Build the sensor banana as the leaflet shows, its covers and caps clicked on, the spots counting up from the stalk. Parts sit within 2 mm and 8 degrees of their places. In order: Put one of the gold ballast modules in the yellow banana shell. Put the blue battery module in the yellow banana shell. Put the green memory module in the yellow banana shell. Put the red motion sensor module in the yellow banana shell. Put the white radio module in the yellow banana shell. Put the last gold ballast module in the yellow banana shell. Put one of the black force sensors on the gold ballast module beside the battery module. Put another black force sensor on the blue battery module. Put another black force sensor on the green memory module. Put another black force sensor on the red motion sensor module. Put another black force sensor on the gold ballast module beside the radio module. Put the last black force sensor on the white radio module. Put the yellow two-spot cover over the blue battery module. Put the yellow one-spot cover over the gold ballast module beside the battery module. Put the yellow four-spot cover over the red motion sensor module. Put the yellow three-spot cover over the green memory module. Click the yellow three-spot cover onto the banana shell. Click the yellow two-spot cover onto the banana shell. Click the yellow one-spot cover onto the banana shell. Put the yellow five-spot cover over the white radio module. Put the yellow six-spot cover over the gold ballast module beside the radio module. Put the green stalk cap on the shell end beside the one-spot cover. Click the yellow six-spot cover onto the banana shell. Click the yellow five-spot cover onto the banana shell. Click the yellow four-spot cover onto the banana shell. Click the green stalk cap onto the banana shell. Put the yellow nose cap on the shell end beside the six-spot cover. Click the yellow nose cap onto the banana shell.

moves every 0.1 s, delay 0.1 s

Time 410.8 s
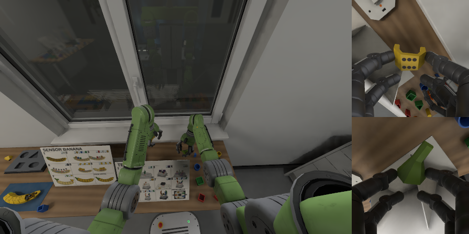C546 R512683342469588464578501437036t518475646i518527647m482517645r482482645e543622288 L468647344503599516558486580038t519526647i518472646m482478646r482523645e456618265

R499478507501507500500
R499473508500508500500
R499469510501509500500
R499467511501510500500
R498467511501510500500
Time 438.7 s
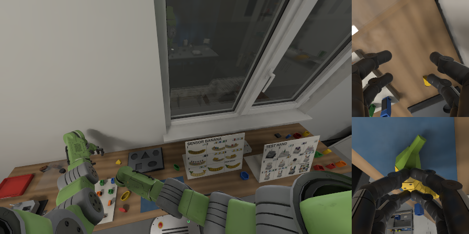C546 R466711288547588490521500598000t518494647i518506647m482506647r482494647e499619267 L360698337499600501537500593052t518534647i518466647m482466647r482534647e411618280

R502508499t500503499i500494498m500493498r500507498
R504510498i500494498m500494497r500506497
R505509498t501510495i500483492m500483491r500517491
R506507498t501517490i500472483m500472482r500528482
R507501497t501521488i500467479m500467478r500533478
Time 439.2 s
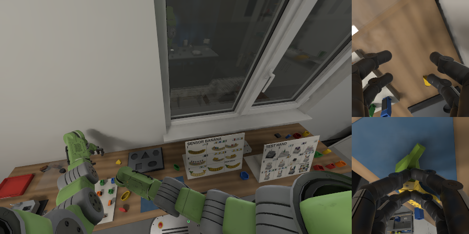C546 R464713289546588490521500598000t517496645i518506646m482505647r482495647e497619268 L360698337499600501537500593052t518534647i518466647m482466647r482534647e411618281

R507495497r500532479
R506487498
R503481498t500520489i500469481m500469480r500531480
R502483498t500509494i500481489m500481488r500519488
R502487499t500488500i500507498m500507498r500493498
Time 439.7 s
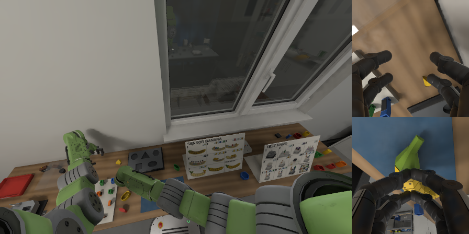C546 R466708288546588490521500598000t518496646i518506646m482505646r482495646e501618266 L360698337499600501537500593052t518534647i518466647m482466647r482534647e411618280

R501492499t500475501i500525500m500526500r500474500
R501497499i500528501m500527501r500473501
Rt500483501i500521502
hold
hold
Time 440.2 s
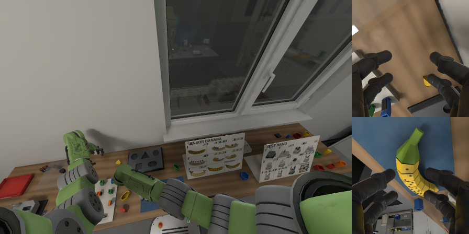C546 R466705288547588490521500598046t518469647i518531646m482531646r482469646e502618266 L360698337499600501537500593052t518534647i518466647m482466647r482534647e411618280

R503495505500501501500
R504490511500503502500t500494500i500506500m500506500r500494500
R506484517501504504500t500490500i500511500m500510500r500490500
R508480522501505505500 L502499500
R510476527501507505500r500494500 L506501501501502503500
